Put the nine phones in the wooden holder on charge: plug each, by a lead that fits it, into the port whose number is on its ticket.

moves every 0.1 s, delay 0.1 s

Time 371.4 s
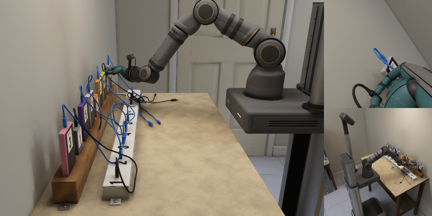C519 R440570564401511496496502600000t514530590i515546592m506538552e539509534

R498497498
R498498498
R498501499
R499503500
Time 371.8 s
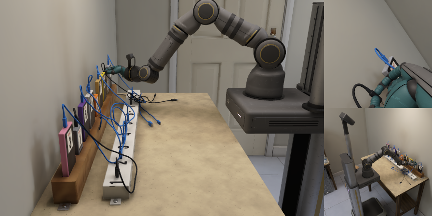C519 R439570563401511496496502600000t514530590i515546592m506538552e539509534

R500504500
R500504501
R500504501
R500503501
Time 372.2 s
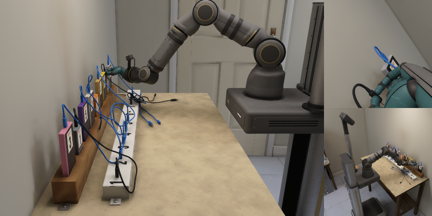C519 R439571563401511496496502600000t514530590i515546592m506538552e539510534

R500503500
R500503500
Rt501507497i501493496
Rt501508496i502492495
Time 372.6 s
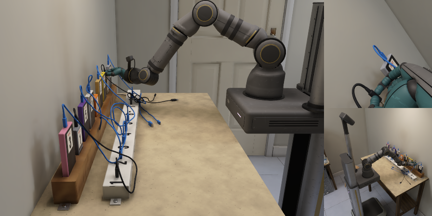C519 R439572563401511496496502600000t514530590i515546592m506538552e538510534

Rt501509496i502491495
Rt501510495i502490494
Rt501511494i500489493
Ri500489493
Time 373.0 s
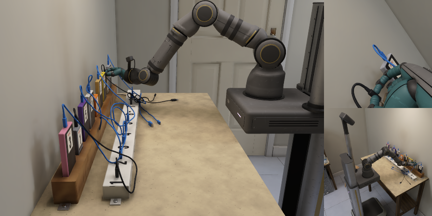C519 R439572563401511496496502600000t515530590i518545592m506538552e538510534

hold
R500501501499500501500t502516491i502485489m500500501
R500502501497500502500t503522486i503480484
R500503501496500504500t504522485i504480483
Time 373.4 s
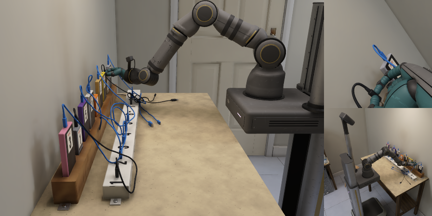C519 R439572563401511496496503600000t515530590i517545592m506538553e538511534

R501503501494500505500
R501504501495499505500i505479483m500500499
hold
R500504500
